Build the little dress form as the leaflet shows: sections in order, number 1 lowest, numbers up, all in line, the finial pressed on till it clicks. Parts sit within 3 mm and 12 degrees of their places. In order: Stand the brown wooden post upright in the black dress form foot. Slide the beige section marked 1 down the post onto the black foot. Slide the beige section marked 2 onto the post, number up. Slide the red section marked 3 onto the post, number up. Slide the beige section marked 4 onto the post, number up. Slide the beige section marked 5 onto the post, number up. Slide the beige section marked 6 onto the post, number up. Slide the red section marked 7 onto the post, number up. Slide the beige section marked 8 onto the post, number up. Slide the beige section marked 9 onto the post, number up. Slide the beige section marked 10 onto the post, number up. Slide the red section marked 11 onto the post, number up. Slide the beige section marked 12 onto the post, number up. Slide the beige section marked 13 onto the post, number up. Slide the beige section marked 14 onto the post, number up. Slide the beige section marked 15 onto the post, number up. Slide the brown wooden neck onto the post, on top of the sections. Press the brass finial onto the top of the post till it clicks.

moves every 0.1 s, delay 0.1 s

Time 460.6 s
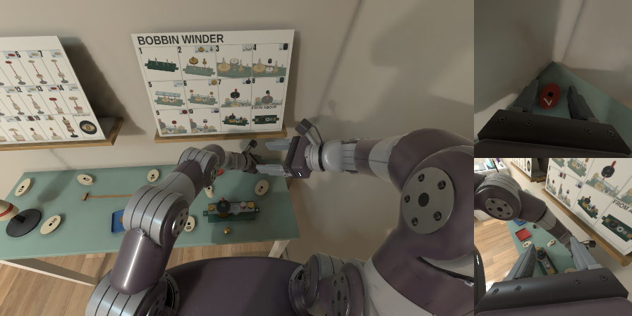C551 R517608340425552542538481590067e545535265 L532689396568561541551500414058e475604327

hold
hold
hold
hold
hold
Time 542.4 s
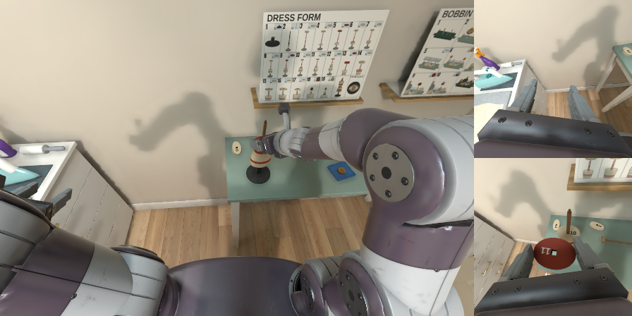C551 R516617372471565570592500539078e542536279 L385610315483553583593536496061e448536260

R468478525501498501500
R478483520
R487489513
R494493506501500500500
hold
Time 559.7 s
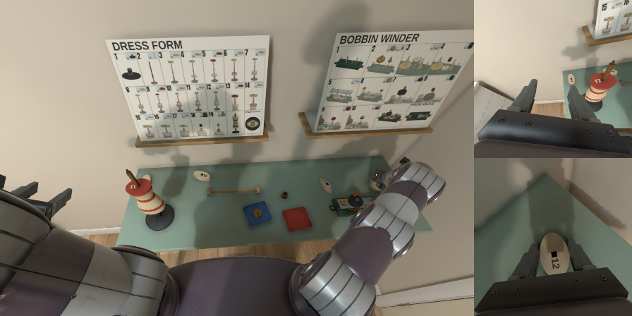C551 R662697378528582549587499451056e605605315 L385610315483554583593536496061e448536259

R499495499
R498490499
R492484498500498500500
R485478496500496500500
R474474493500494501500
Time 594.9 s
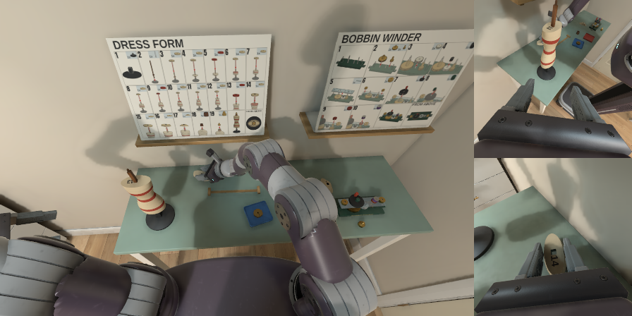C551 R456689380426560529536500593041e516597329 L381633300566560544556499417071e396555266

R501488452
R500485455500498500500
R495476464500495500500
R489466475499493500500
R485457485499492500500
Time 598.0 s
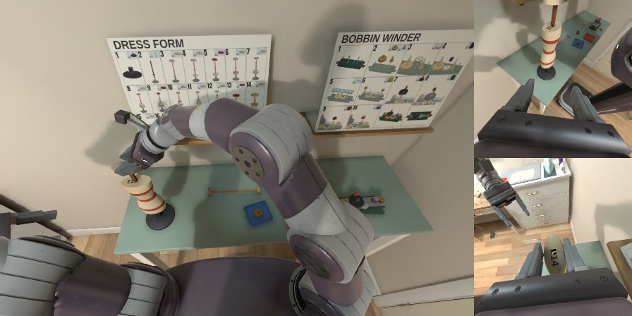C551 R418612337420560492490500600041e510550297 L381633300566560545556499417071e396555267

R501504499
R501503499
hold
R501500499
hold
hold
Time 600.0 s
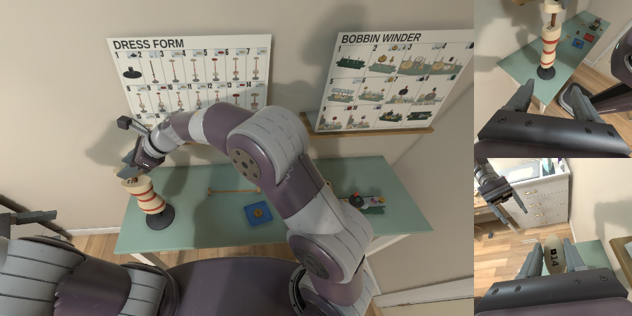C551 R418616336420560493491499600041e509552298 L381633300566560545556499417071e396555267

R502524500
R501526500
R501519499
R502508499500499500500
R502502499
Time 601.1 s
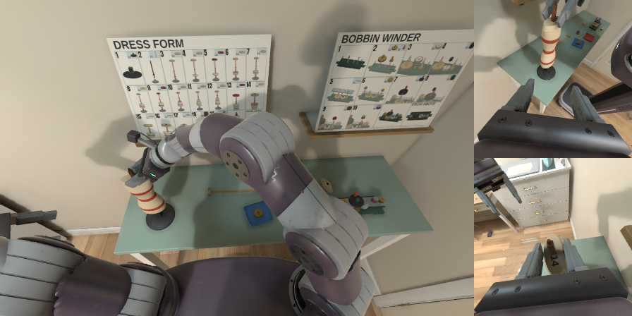C551 R418628337420560492490500600041e507556301 L381633300566560545556499417071e396555267

hold
R501499499500500500520
hold
R501499499
hold
hold
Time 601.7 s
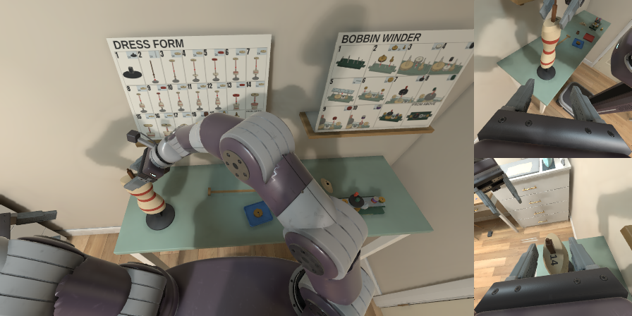C551 R418628337420560492490500600061e507556301 L381633300566560545556499417071e396555267

hold
R504499499
R508499499
R513497500
R518494501
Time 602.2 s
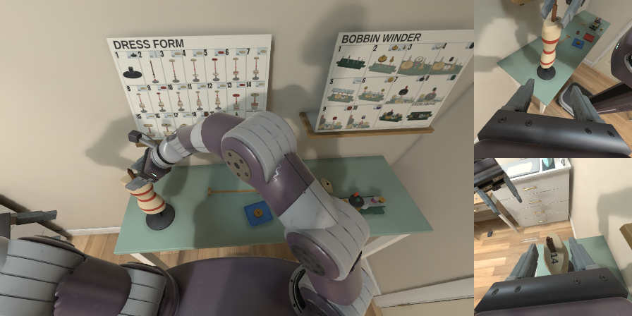C551 R421628337420560492491500600061e509555300 L381633300566560544556499417071e396555267

R525495499500502500500
R531497496500503499500
R537502494500505498500
R541507491500507497500
R545512489500508497500
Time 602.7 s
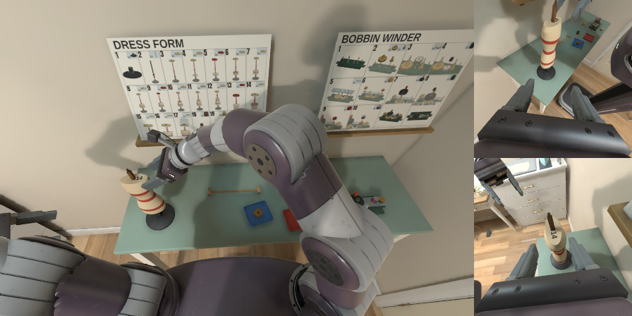C551 R434627336421561497496500600061e516550297 L381633300566560544556499417071e396555267

R548517488500510497500
R551519490499511496500
R552520493499512495500
R552520496499512495500
R552520499499512496500
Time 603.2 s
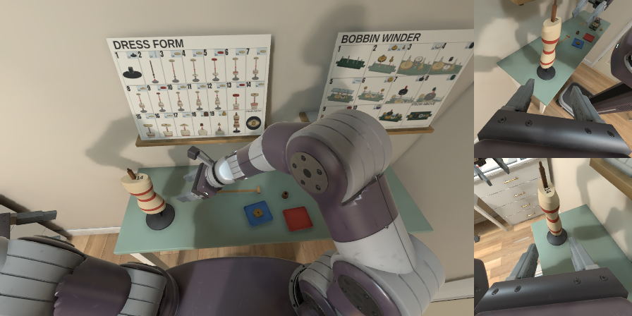C551 R463637331425565513518500598061e531545286 L381633300566560544556499417071e396555267

R552520501499512496500e514498498 Le500501500
R553520503499512496500e513499502 L501499500
R553521506498512496500
R552521508498513496500
R552520508498513495500
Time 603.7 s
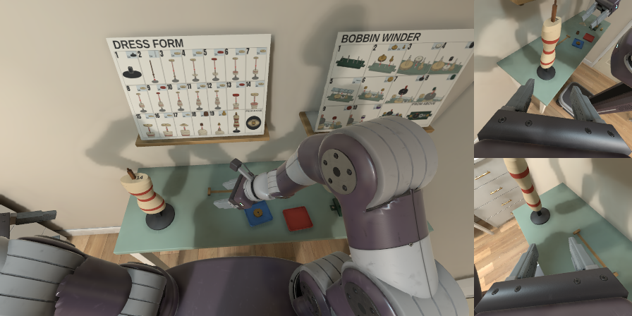C551 R492647333434570528539501592061e539546287 L381633300566560545556499417071e396555267

R553520509498512495500
R553520510498512496500
R552520512498513496500
R552520512498513496500
R552520512498513496500
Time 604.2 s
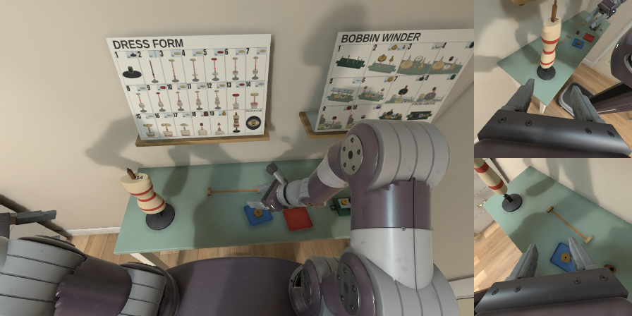C551 R520658338446575539559501580061e550551294 L380633300566560545556499417071e396556267

R553520512498513496500
R553520513498513497500
R552520514497513497500
R552520515497513496500
R552519517497512496500
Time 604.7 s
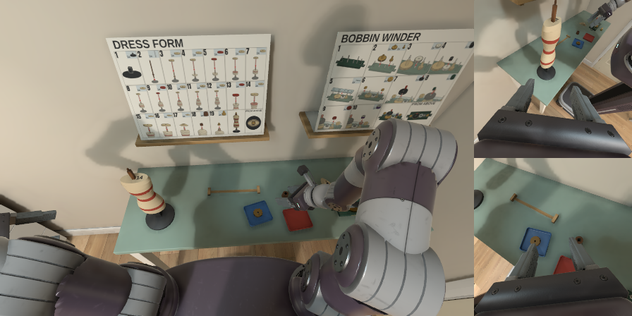C551 R548669345460579546576501564061e564559301 L380633300566560545556499417071e396556267

R552519518497512497500
R551519520498513497500
R550518522498512497500
R548517524497512497500
R547518526497512497500
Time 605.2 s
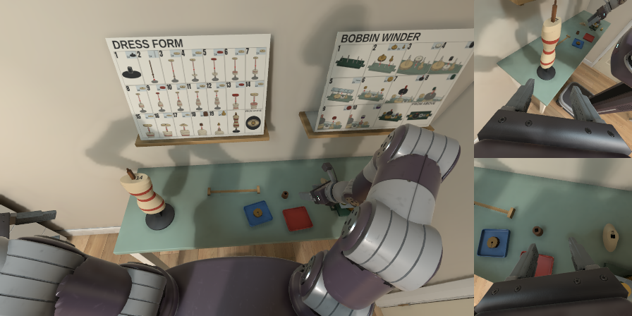C551 R572679355472582549588501548061e575567306 L380633300566560545556499417071e396556267

R546517528497511498500
R544515529498511498500
R538513526498510498500
R530510522499508498500
R521507516499506498500
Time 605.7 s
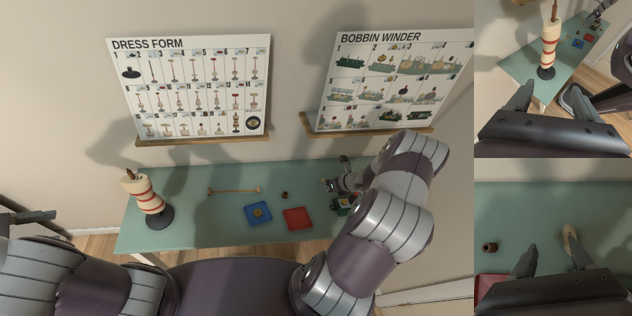C551 R597689370484586548596502529061e586579316 L380633300566560544556499417071e395556266

R514504510
R507501505
hold
hold
R501499500500501500500
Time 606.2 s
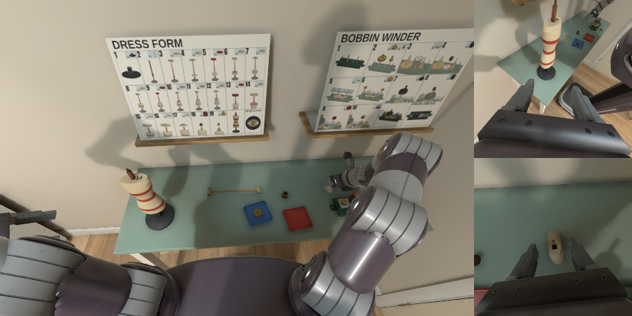C551 R602690374487587548597500525061e587582318 L380633300566560544556499417071e396556266

hold
R500500500500500500494
R500502500
R500504502501499500500
R500507503
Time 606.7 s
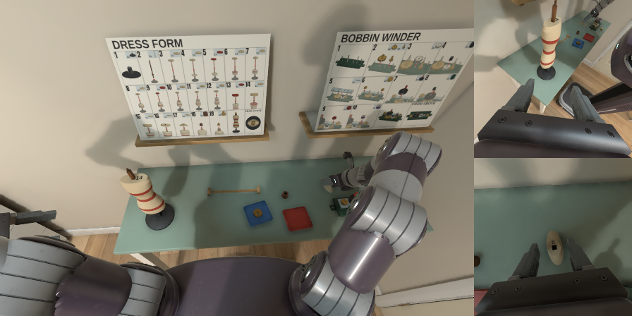C551 R602691375487587548597501525055e587583318 L380633300566560544556499417071e396556266

R499510503500499500500
R499510504500498499500
R500508504
R500505503500499500500
R500502501
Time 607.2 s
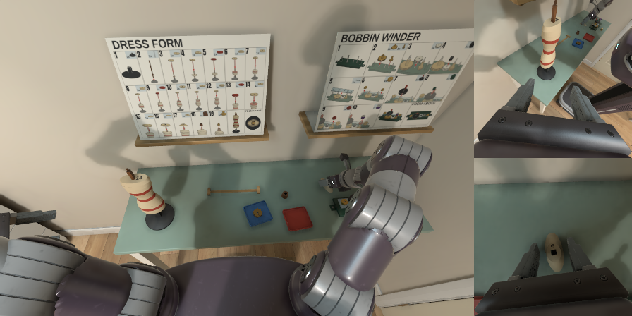C551 R602696377486587548596500528055e588588320 L380633300566560544556499417071e396556266

hold
R500500499
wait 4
R500499499
hold
R500499499
hold
hold
hold
R500500499
R500501499
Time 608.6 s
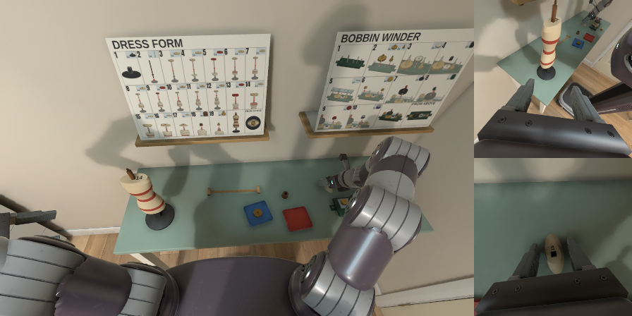C551 R601697377486587548596500528055e588588320 L380633300566560544556499417071e396556266

hold
hold
R501500499
R500501499
R500499499
hold
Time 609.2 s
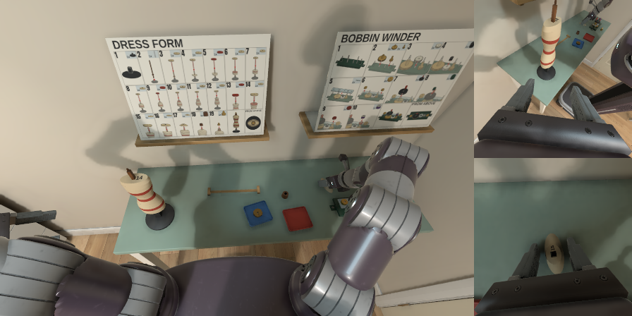C551 R601697377486587548596500528055e588588321 L380633300566560545556499417071e396556267

hold
hold
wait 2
R501499500501500500497
R501499500501500500496
R500499499500500500500
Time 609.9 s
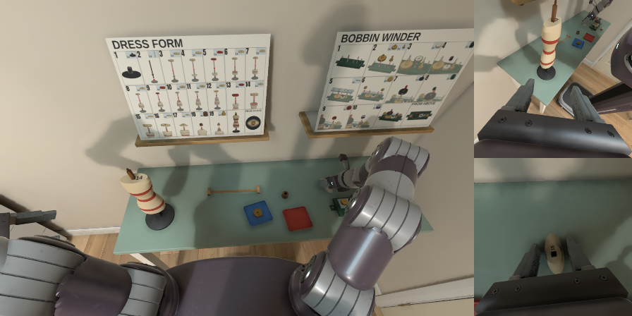C551 R601697377486586548596500528051e588588320 L380633300566560544556499417071e396556266

R500500499500500500497
hold
R500499499500500500497
hold
R500499499500500500497
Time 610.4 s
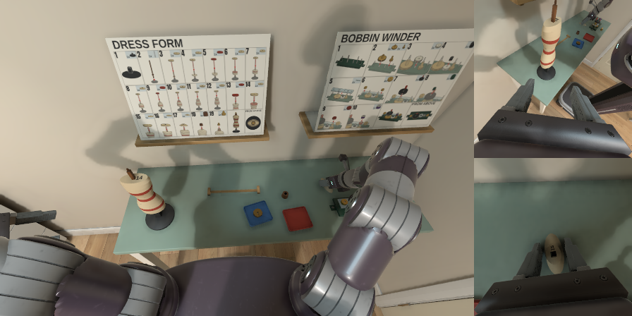C551 R601697377486587548596500528045e588588320 L380633300566560544556499417071e396556266

hold
R501500499500500500497
hold
R500499500500500500497
hold
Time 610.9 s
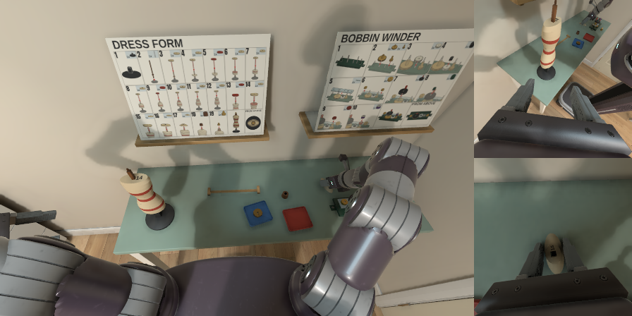C551 R601697377486587548596500528037e588588320 L380633300566560544556499417071e396556267

R500499499500500500497
hold
hold
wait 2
R500496500
R500491499
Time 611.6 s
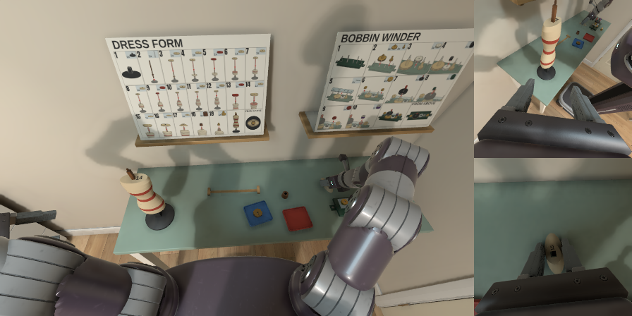C551 R601697377486587548596500528036e588588320 L380633300566560544556499417071e396556266

R495486494500499500500
R488482488500497500500
R479479481500495500500
R470478475500493501500
R463478472500491501500
